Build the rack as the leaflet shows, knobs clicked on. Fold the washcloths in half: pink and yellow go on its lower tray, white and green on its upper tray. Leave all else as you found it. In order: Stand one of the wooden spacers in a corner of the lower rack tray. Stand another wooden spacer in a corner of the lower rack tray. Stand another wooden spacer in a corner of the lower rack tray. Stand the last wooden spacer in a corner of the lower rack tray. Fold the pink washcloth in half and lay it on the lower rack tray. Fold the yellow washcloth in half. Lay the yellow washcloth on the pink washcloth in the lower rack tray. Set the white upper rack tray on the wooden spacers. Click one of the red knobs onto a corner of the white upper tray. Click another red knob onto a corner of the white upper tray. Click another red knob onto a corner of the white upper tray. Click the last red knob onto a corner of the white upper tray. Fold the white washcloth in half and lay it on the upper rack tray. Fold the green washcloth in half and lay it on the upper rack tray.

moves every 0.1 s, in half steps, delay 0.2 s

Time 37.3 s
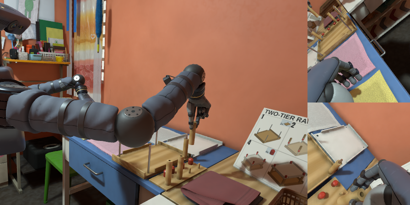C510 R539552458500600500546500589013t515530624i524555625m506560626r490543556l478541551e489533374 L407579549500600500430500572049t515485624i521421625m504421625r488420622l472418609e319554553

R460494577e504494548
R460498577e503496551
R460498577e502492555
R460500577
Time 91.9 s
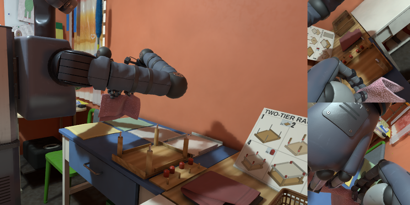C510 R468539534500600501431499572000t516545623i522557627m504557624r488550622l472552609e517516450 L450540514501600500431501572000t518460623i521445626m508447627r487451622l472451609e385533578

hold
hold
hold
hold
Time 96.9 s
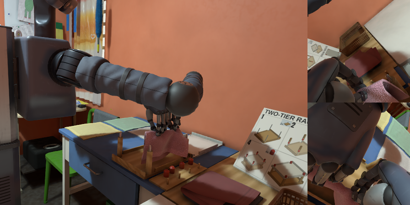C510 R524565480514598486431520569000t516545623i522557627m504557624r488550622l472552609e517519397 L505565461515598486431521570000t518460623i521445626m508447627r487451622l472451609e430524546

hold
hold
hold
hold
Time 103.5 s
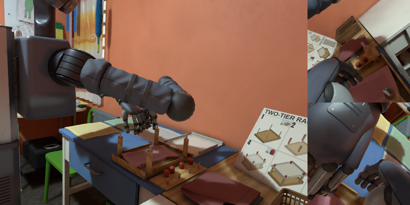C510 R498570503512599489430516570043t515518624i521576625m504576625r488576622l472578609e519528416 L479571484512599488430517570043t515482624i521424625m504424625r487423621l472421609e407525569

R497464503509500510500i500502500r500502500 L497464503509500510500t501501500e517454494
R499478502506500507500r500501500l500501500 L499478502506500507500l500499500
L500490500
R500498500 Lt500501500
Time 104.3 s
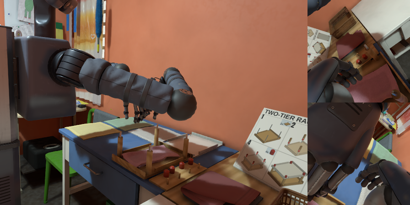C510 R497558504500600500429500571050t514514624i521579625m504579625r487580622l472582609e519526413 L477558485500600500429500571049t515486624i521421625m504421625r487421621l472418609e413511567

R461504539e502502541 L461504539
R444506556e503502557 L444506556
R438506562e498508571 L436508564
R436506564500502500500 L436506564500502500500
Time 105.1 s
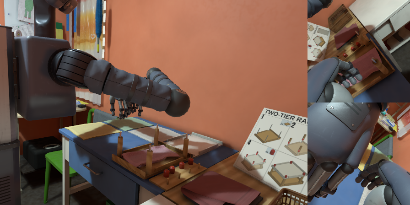C510 R477561525500600500430500571050t514514624i521579625m504579625r487580622l472582609e518529434 L457561506501600500430501571049t515486624i521421625m504421625r487421621l472418609e389513581

R438504562 L438506562
R440506561e473498571 L438508562501502502500e403492507
R440506561e471496570 L440508561
R440508561 L440506561
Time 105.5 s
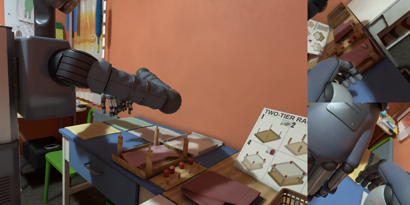C510 R463562539500600500430500571050t514514624i521579625m504579625r487580622l472582609e514531451 L443562519501600500430501571049t515486624i521421625m504421625r487421621l472418609e367514585

R440506561 L438506562
R440506561500502500500 L438506562
R437506560 L440508561
R437508560 L440508561
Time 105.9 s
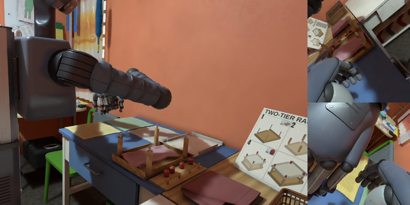C510 R450564552500600499430501571050t514514624i521579625m504579625r487580622l472582609e506530466 L430564533501600500430500572049t515486624i521421625m504421625r487421621l472418609e344513584

R440510561 L440510561
R441514561e446482555 L440516561
R442526556e453466550 L443526560
R447540551e454464545 L448540553
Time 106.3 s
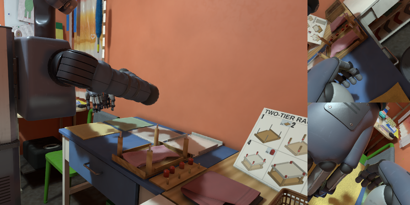C510 R436566566500600499430501572050t514514624i521579625m504579625r487580622l472582609e494530481 L416566547501600500430500572049t515486624i521421625m504421625r487421621l472418609e325511577

R458556544502502501500e453492535 L457556542
R468568535 L467570533
R479580522 L477580523501502502500
R487584512 L485582514
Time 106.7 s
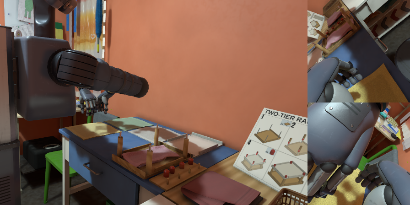C510 R425576577500600499431501572050t514514624i521579625m504579625r487580622l472582609e482525491 L405576558500600500430500572049t515486624i521421625m504421625r487421621l472418609e315510571

R492578508 L492576508
R493566506 L493564506
R497546503 L495546503
R496528501 L497528503
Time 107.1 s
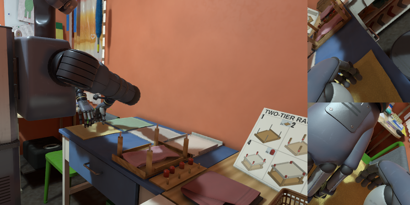C510 R422593580500600500431500572050t514514624i521579625m504579625r487580622l472582609e473534493 L402593561500600500431500572049t515486624i521421625m504421625r487421621l472418609e316514572

R498512501
R500504500 L500502500
hold
hold
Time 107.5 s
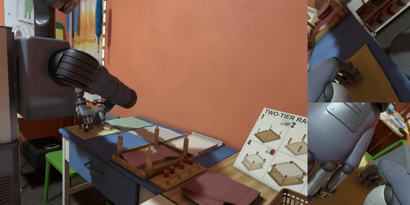C510 R421599580500600500431500572050t514514624i521579625m504579625r487580622l472582609e470538493 L401599561500600500431500572049t515486624i521421625m504421625r487421621l472418609e317516572

hold
R502500499 L502502499
R502502499 L501504498
R500504500 L499506498
R500506500 L500506500
R500506500 L500506500
R499506498 L500506500
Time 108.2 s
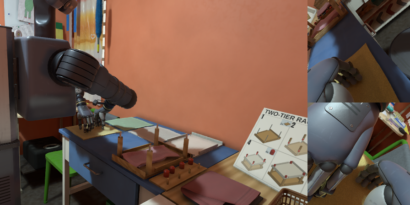C510 R421600580500600500431500572050t514514624i521579625m504579625r487580622l472582609e470538493 L402600561500600500431500572049t515486624i521421625m504421625r487421621l472418609e318516573

R499506498 L500506500
R500506500t501505500i500496500m500496500r500496500l500497500 L500508500t500496500i500504500m500504500r500504500l500504500
R500508500i500495500m500495500r500495500l500496500 Lt500495500i500505500m500505500r500505500l500505500
Rr500495500l500496500 L498506501500500500500r500505500
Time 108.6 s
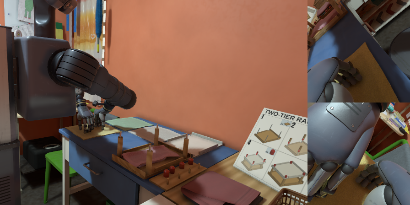C510 R421601580500600500431500572050t514514624i521580625m504579625r487580622l472582609e469539492 L402601561500600500431500572049t515486624i521421625m504421625r487421621l472418609e318516573

Rt501505500i500495500m501494500r500495500l500496500 Li500504500m500505500r500505500l500505500
Ri500495500r500495500l500496500 Lt500495500i500504500m500505500r500505500l500505500
Rt501506500i500495500m501499499r500495500l500496500 Li500505500r500505500l500505500
Ri500495500r500495500l500495500 Lt500494500m500501500r500505500l500505500
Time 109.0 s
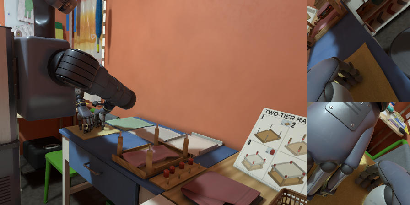C510 R421601580500600501431499572047t514515625i521576625m503578626r487575622l472578609e469539492 L402601561500600500431500572046t515485625i521424625m504423625r487426621l472423609e318516573

Rt500502500i500495500r500495500l500495500 Lt500494500i500505500r500505500l500505500
Ri500494500r500495500l500495500 Lt500493500i500505500r500505500l500505500
R500506500i500493499r500495500l500495500 Lt500498500i500505500r500505500l500506500
Ri500493499r500495500l501494500 Li500506500m500501500r500505500l501506500
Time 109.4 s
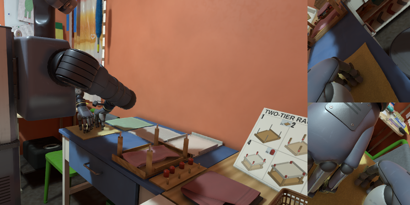C510 R421601580500600500431499572044t514516625i521573626m504577625r488567622l472571609e469539493 L402601561500600500431500572043t515483625i521426625m504424625r487433621l472431609e318516573

Rt502518497i500490498m500497500r500504500l501502500 Lt501488498i499506499m500503499r500496500l501496500
Rt503533491i499484495m500492498r500505500 L499506502t502472493i499514496m500507498
R500508500t505545483i499478492m500488497r500504500l500503500 Lt504458485i499522493m500511497l500494500
Rt504534485i499481493m500488497r500498500l500498500 Lt504463484i499522493m500512497r500499500l500499500
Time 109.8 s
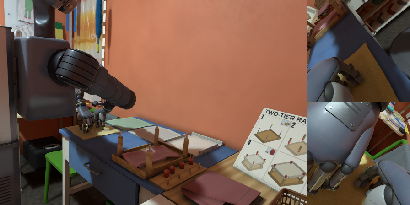C510 R421601580500600500431500572040t514517625i521568625m504577625r487563622l473566609e469539493 L402600561500600500431500572041t515482625i521427626m504424625r487437621l473436609e318516573

Rt503520491i500484495m500491499r500495500l500495500 Lt503478489i500516495m500510498r500503500l500503500
Ri500482494m500493499r500495500l500494500 L500504500t503483492i500516495m500508499r500505500l500505500
R502506499t503518491i499480493m500493499r500495500l500494500 Li499518494m500507499r500505500l500505500
Rt503519490i498479492m500492498r500495500l500495500 Lt503485492i499519493m500507498r500505500l500505500
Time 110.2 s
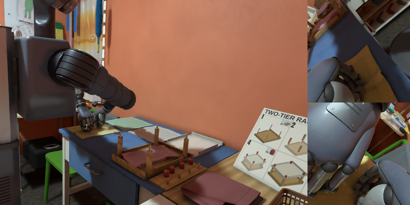C510 R421601580500600500431500572000t516546618i521559623m504565623r488564622l473567610e469539493 L402601561500600500431500572000t516451616i521439623m504435622r487433621l473431609e318516573

Rt503520489i498478491r500495500l500496500 Lt503483491i499520492m500508498r500505500l500505500
Rt504522488i499478491m500492498r500496500l500496500 Li499521492
Ri497477490r500497500 Lt503483491m501508498r500503500
Rt504523488m501492498r500497500l500497500 Lt503482490i499522492m501508498r500503500l500502500
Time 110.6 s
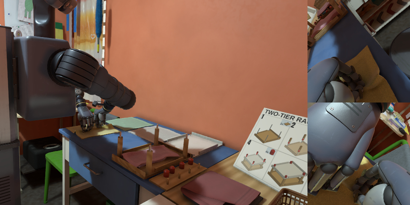C510 R421601580499600501431499572000t516547618i522557625m504561623r488559622l472561610e469539493 L402601561500600500431500572000t517449617i521440624m504438623r487439622l473437609e318517573

Rt504524486i498476489m501491497l500497500 Lt504481489i500522491m501509497r500503500l500503500
Rt503521488i496475489r500497500 L496508501i498522491r500503500
Rt503521488m500491497l500498500 Lt502480488m500510496r500503500l500503500
Ri497474489r500498500l500498500 Li492520491m500509497
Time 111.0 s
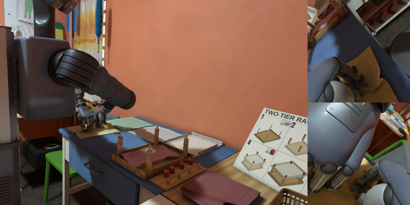C510 R421601581499600501431499572000t516551618i523557626m504559623r488554622l472556610e469539493 L402601561501600500431500572000t518448617i527443625m505440624r487443622l472441609e318516573

Rt504522487i497474488m501491497r500498500l500498500 Lt502490494i494509496m500505498r500503500l500503500
Rt504523486i497474488m501491496r500498500l500498500 Lt503493497m500504499
Rt505524486i497473488m501490496r500498500l500498500 Lt504494497i498510496
Rr500498500 Lt502522513i501494504m501499503r501507499l500506500
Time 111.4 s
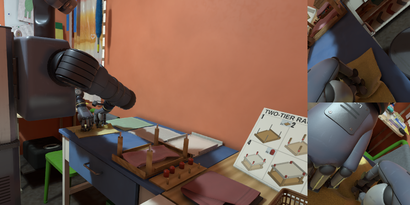C510 R421601580499600501431499572000t515551619i522555626m503558624r487552622l472554610e469539492 L401601561500600500431500572000t516436611i523455620m504447621r487445622l472444609e318517573

Rt505524485i497473487l501498500 Lt503521513i502495504m501500503
Rt505525484i496472486m501489495r500498500 Li501497503m501501503
Rl500498500 Lt502518510i500500501m501503501
Lt502516509i499503500m501505500
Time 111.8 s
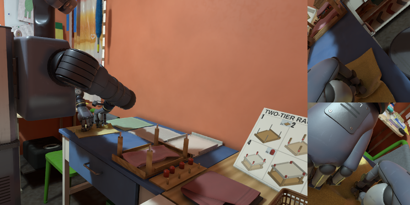C510 R421601580499600501431499572000t515551619i522554627m503557625r487549622l472551610e469539493 L401601561500600500431500572000t513437614i521451624m503446624r488450622l472450610e318516573

Ri496474487 Lm501501500
Li499504499
hold
Rt506525484 Lt503508503i498509497m501505498
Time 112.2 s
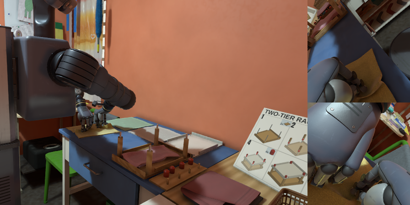C510 R421601580499600501431499572000t514551619i522551626m503557625r487548622l472550610e469539493 L402601561500600500431500572000t513438617i522449626m503448626r488453621l472451609e318516573

Lt504494496i497517493m501510496
Lt506483486i496524487m502513493
Rm502489495 Lt507483488
Li498522488
Lt505485490i497519490
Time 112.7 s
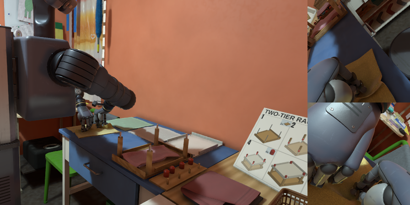C510 R421601580499600501431499572000t514551619i522551626m503557625r487548622l472549610e469539492 L402601561500600500431500572000t513437615i521451625m503448625r488453621l472451609e318516573

hold
hold
R506504500t505520489i497481491m501493497r500503501l499503501 L496500501t503491494i497514493m499509496r499497501l499496501
R506498500t502495501i499502499m501509500r499517502l496516503 L496494501t500517506i499495501m499491501r498483503l496484503
R504492501t501464506i501527501m501522501r498535501l498533501 L498490501t499543510i500469503m499471502r498465502l498467502
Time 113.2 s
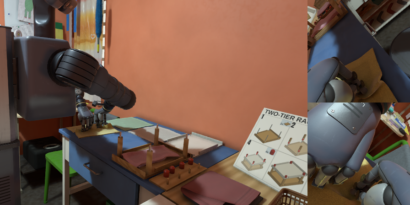C510 R421601580499600501431499572000t514551619i522551626m503557625r487548622l472549610e469539492 L402601561501600500431500572000t516437615i522453624m506448625r488453621l472451609e318517573

R502488501t501455506i502536500m501527501r500535499l502532499 L500486500t498558510i500461502m500466501r500465500l501465498
R500488500t501458503i500531500r502522498l505520497 L502486499i501464502r501478498l504475496
R500490500t500479499i498517498m500517499r502511498l502513496 L502490499t502533501i499478498m500484498r502489498l502487497
Rt500493499m500513499l501508497 Lm500493499r501494499l502495499
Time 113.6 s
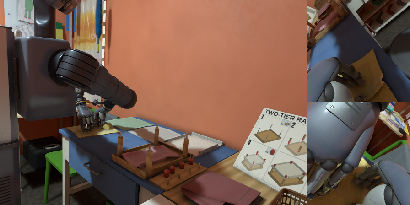C510 R421599580500600500431500572049t515516626i523580627m504580626r486583623l471583611e470538493 L401598561500600500431500572040t513477625i522423627m504420627r486418623l470416611e317516572

Rm500506499r500503499 Ll501498499
Rm500499500
hold
hold
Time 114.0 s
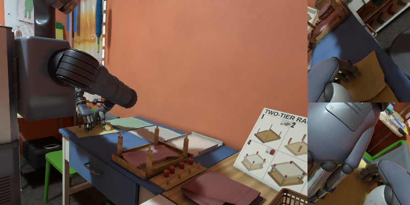C510 R421598581500600500431500572074t515503625i521590625m504593625r488590621l472592608e470538493 L402598562500600500431500572071t515496624i522410625m504410625r488410622l473408608e317515572

Ll500501500
hold
Rt500505500i500494500m500494500r500494500l500490502 Lt500492500i500507500m500506500r500505500l500509501
R495496503t500511500i500488500m500488500r500488500 L498500501t500487500i500513500m500512500r500511500l500509501
R489494507499500498500t500511500r500493500l500492501 Lt500494500m500512500r500511500l500508501
R492494508t500506500i500497500m500499500r500495500 L497498503t500492500i499504500m500501500
